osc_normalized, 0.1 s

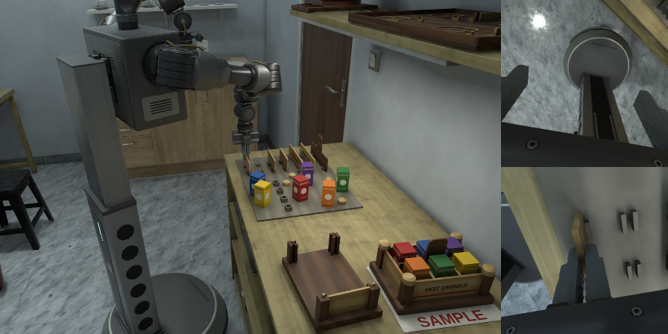R 481 -7 64, 0 0 -100, 89 -45 0, 5. L 338 189 421, 0 0 -100, 0 -100 0, 110. Base. Camera -393 -1201 770, 53 71 -46, 79 -61 -2

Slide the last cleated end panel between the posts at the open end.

[0.000, 0.000, 0.038, 0.000, 0.000, 0.000, 1.00, 0.000, 0.000, 0.000, 0.000, 0.000, 0.000, -1.00, 0.000, 0.000, 0.000]
